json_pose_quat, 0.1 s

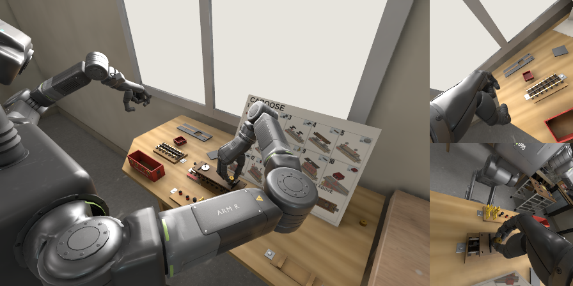R 462 -131 79, -1 -1 -100, -87 50 1, 10, tips 15 34 125, 24 59 125, 7 58 126, -10 43 56, -22 42 51. L 449 326 197, 0 0 -100, -100 0 0, 23, tips 17 -20 106, 17 -74 107, 6 -44 74, -10 -40 66, -21 -39 59. Base. Camera 26 -451 586, 62 55 -56, 65 -76 -3
{"right": {"position": [0.462, -0.131, 0.079], "rotation": [0.007, 0.501, -0.866, 0.000], "gripper": 0.010, "thumb": [0.015, 0.034, 0.125], "index": [0.024, 0.059, 0.125], "middle": [0.007, 0.058, 0.126], "ring": [-0.010, 0.043, 0.056], "little": [-0.022, 0.042, 0.051]}, "left": {"position": [0.449, 0.326, 0.197], "rotation": [0.001, 0.707, -0.707, 0.001], "gripper": 0.023, "thumb": [0.017, -0.020, 0.106], "index": [0.017, -0.074, 0.107], "middle": [0.006, -0.044, 0.074], "ring": [-0.010, -0.040, 0.066], "little": [-0.021, -0.039, 0.059]}, "base": [0.000, 0.000, 0.000]}

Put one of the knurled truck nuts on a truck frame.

{"right": {"position": [0.462, -0.131, 0.078], "rotation": [0.012, 0.501, -0.866, -0.004], "gripper": 0.000, "thumb": [0.016, 0.051, 0.119], "index": [0.022, 0.052, 0.122], "middle": [0.006, 0.046, 0.120], "ring": [-0.011, 0.043, 0.056], "little": [-0.021, 0.041, 0.052]}, "left": {"gripper": 0.024, "thumb": [0.016, -0.020, 0.107]}}
